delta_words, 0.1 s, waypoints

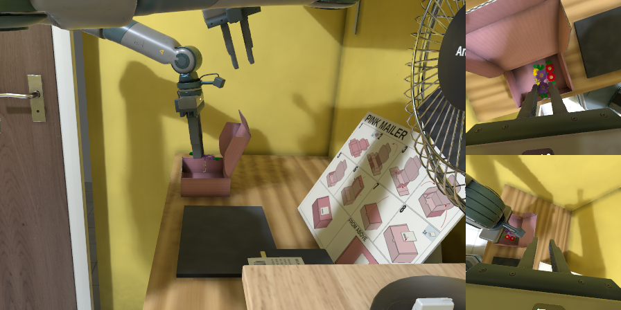R 28 50 982, 26 85 45, 93 -34 11, 30. L -84 313 1022, 14 99 1, -7 2 -100, 27. Base. Camera 416, 1 30 96, 100 -5 0

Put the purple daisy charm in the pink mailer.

R up 3 near 4 tipaway 0 L down 6 away 59 tipnear 1 ccw 18 tipright 2 close 1 B500501500
